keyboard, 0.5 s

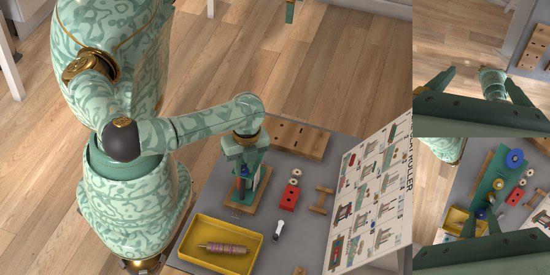R 76 1124 873, 0 100 -2, 95 1 31, 23. L 247 1010 1390, 0 100 0, -37 0 -93, 110. Base. Camera 1280, -1 75 66, 100 2 0

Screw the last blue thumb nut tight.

R> w1 e59 l1 x10
